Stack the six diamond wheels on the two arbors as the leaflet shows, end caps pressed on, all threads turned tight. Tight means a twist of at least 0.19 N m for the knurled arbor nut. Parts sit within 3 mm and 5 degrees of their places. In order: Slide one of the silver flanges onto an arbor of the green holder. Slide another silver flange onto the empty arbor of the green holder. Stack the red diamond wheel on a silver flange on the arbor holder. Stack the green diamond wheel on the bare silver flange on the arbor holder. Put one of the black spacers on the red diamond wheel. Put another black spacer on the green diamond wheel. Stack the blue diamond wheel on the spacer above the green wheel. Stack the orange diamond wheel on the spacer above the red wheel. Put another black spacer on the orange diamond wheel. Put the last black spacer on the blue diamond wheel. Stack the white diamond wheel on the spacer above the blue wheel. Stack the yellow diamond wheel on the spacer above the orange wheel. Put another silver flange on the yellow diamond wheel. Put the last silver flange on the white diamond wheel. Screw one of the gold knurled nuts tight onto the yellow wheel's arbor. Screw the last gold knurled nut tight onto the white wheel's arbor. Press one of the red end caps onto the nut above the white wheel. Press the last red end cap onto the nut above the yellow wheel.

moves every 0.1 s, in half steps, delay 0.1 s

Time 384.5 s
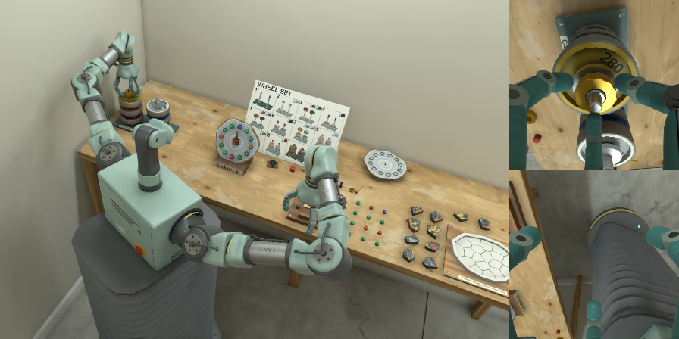C544 R567771485500600500419500441110t500437647i554531647m446531647e569731417 L392806671500600500485500599047t500531646i528484646m473484647e371757605

L500496496500342500500e502502499
L499498498501342502500
L499496498501342502500
L499496498501342502500
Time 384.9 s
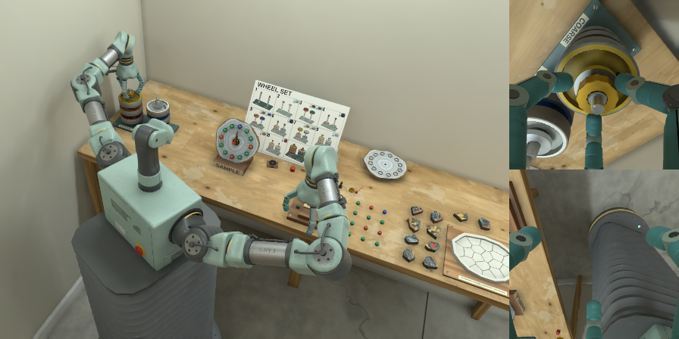C544 R567771485500600500419500441110t500437647i554531647m446531647e569731417 L392806671500600500409500541047t500531646i528484646m473484647e371758605

L500496496500342500500
L500496496500342500500
L500496496500342500500
L499496498500342500500
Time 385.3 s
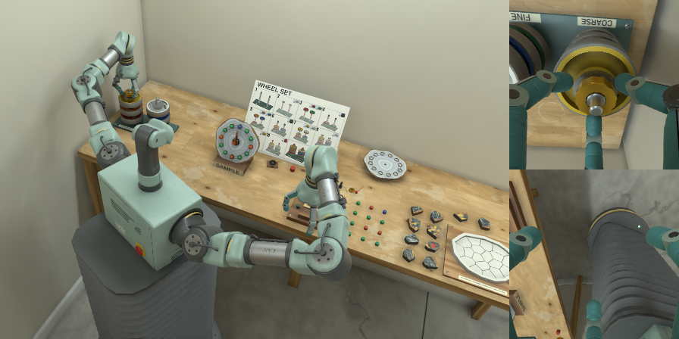C544 R567771485500600500419500441110t500437647i554531647m446531647e569731417 L392806671500600500406500466047t500531646i528484646m473484647e371759605

L501496497502342499500
L501498497500352500500t500496500i496502500m504503500
L500498496500370500500
L498496496500402500500m504503500
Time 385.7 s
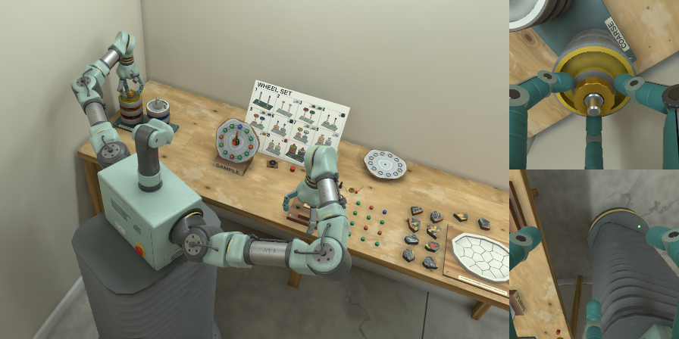C544 R567771485500600500419500441110t500437647i554531647m446531647e569731417 L392806671500600500464500407044t500530646i527485646m474485647e371760605

L500496496500442500500t500496501i496502501m499500500
hold
Lt500496500i496502500
Lt500497498i494503497m508505497
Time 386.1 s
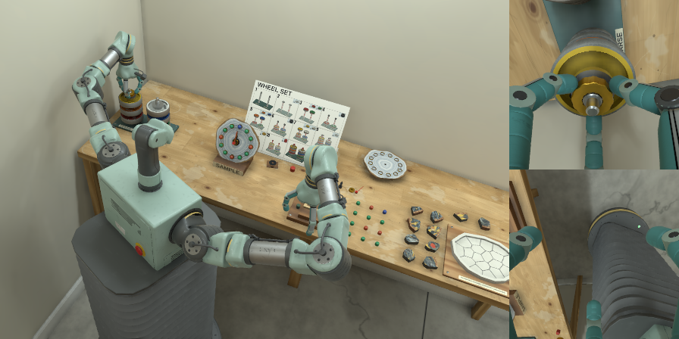C544 R567771485500600500419500441110t500437647i554531647m446531647e569731417 L392806671500600499497499400039t500525647i523487647m474485647e371761605

Lt500492496i487507494m516510494
Lt500490495i485509492m518511492
Lt500488495i483510491m519511491
L500494496500526500500m518510492
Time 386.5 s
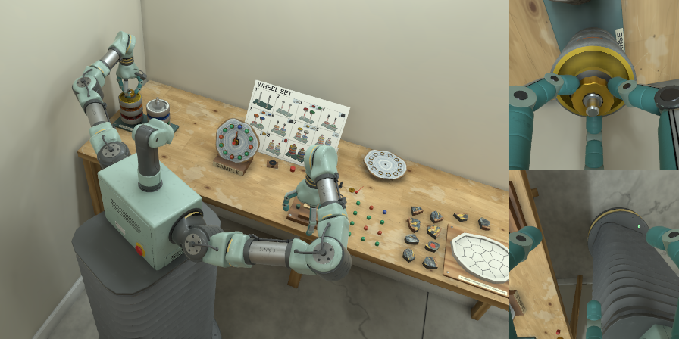C544 R567771485500600500419500441110t500437647i554531647m446531647e569731417 L392806671500600499498499400035t500524645i522488646m476486646e371761605

L500494496500572500500
L500494496500616500500t500488495i482510491m520511491e504488500
L500494496502644499500t500489495i483509492m519510492
L500494496502654499500
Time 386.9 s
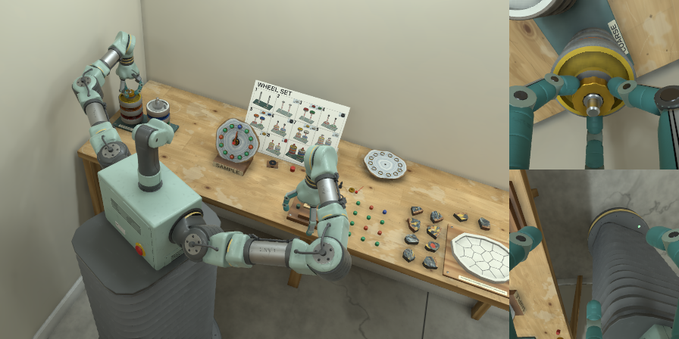C544 R567771485500600500419500441110t500437647i554531647m446531647e569731417 L392806671500600500458499409034t500523645i522488646m476487646e371760605

L500496496500658500500i484509492m519509492
L501496497500658500500
L503494497500658500500
L503494497500658500500t500486494i483511491m522510490
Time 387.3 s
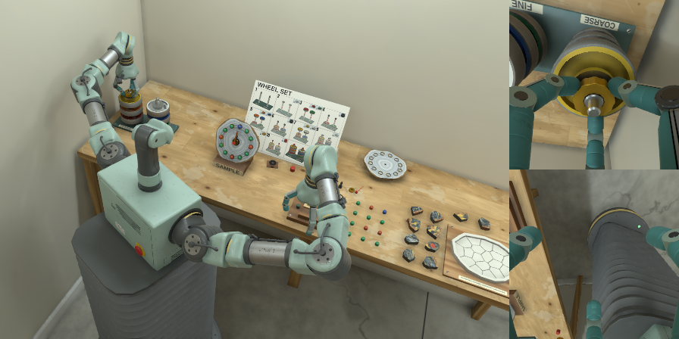C544 R566771485500600500419500441110t500437647i554531647m446531647e569731417 L392806671500600500404500474034t500524645i521488646m475488646e370759605

L502494495500658500500t500484493i480512489m525511488
L502494495500658500500t500482492i478513488m527512487
L504494494500658500500
L504494494500658500500m526511487
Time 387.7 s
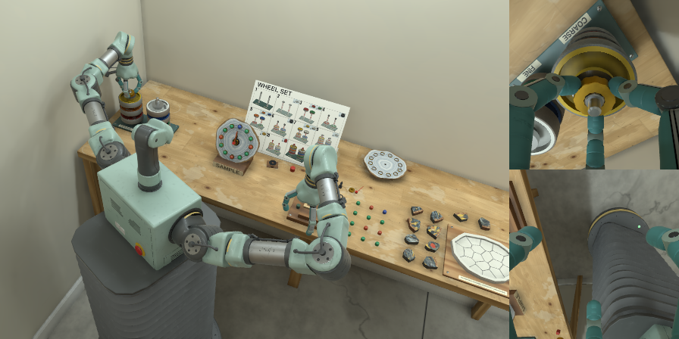C544 R566771486500600500419500441110t500437647i554531647m446531647e569731417 L392806672500600501418499558034t500524646i521489646m476488646e370758605

L504494494499660498500
L503494492497660499500e511484504
L503494492498658501500
L503494492500658500500
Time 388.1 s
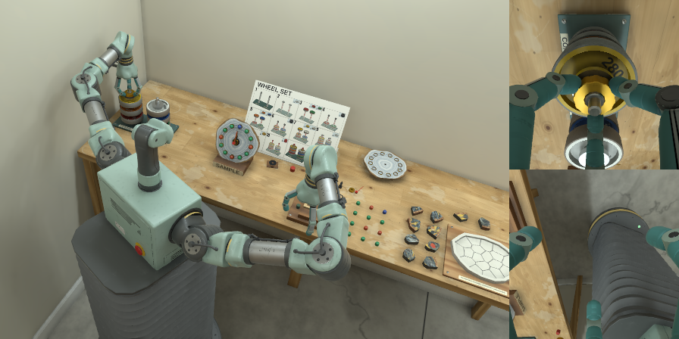C544 R566771485500600500419500441110t500437647i554531647m446531647e569731417 L392806672500600500493500600034t500525646i522490646m477488646e370757605

L503494492500658500500
L503494492500658500500
L503494492500658500500
L500494491500658500500
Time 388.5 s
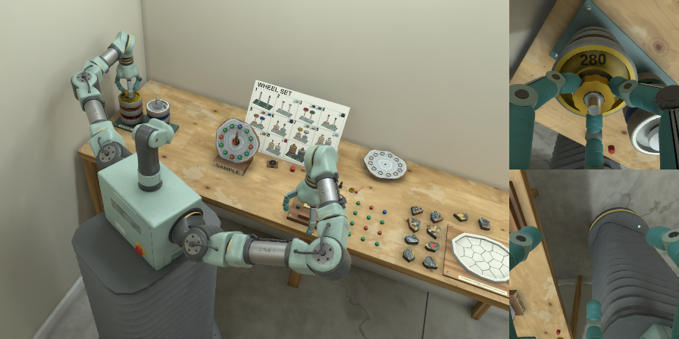C544 R567771485500600500419500441110t500437647i554531647m446531647e569731417 L392806672500600500573500569034t500525646i523491646m478487646e371755604

L500494491498658501500i475511487m523513488
L501494493498658501500
L501496493498658501500
L501496493500650500500t500491496i486506494m512507494
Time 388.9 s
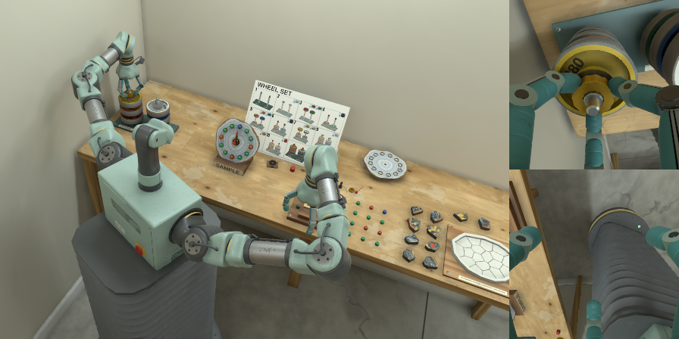C544 R567771485500600500419500441110t500437647i554531647m446531647e569731417 L392806672500600500599500487034t500524646i523490646m478487646e371754604

L499496492500632500500t500501500i500501500m501500500
L499494494500598500500t500502500i502500500m499500500
L499496494498558501500t500503500i502500500m499499500
L500496496t500504500i502500499m497498499
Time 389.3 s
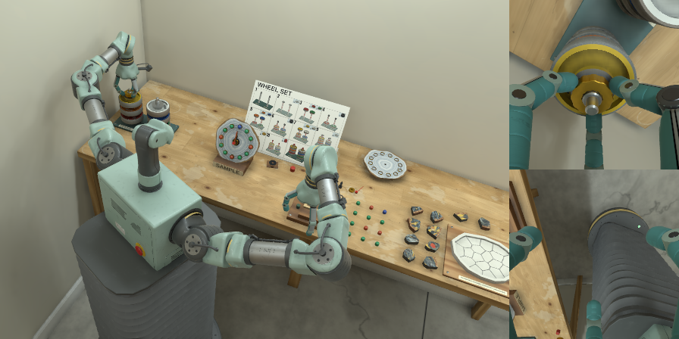C544 R567771485500600500419500441110t500437647i554531647m446531647e569731417 L392806671500600500568500427038t500526646i526488647m477486647e371754604

Li502500499
Lm498499500
hold
L500496496500492500500t500501500i501499500m499499500
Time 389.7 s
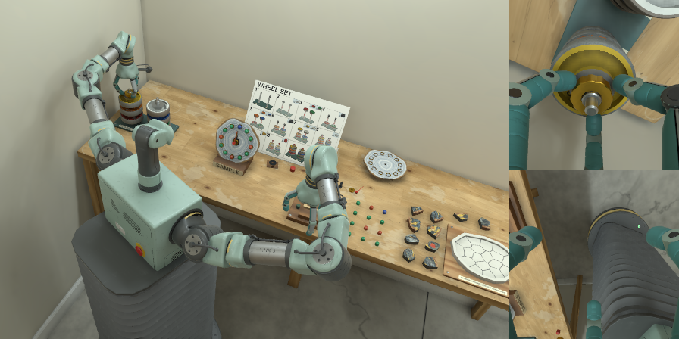C544 R567771485500600500419500441110t500437647i554531647m446531647e569731417 L392806671499600499563500422044t500529646i528488646m474485646e371753604

L500496496502452499500t500502500i500498500
L500496496502404499500t500502501i500497501
L498496496500366500500m499500501
L498496496500348500500
